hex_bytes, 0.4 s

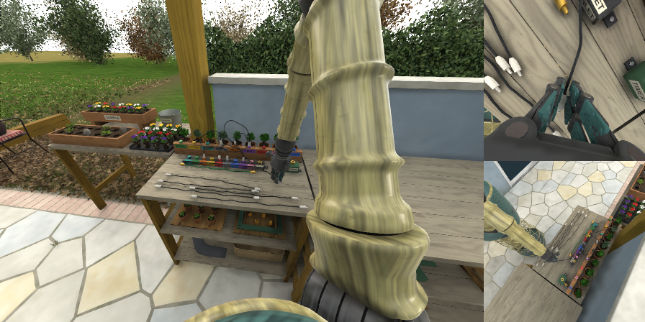R 182 558 643, -2 99 14, 88 -5 48, 12. Base. Head -36 35. Camera 616, 0 57 82, 100 0 0

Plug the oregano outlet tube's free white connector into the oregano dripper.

9538256C869AA87A6BFFD800800800800800
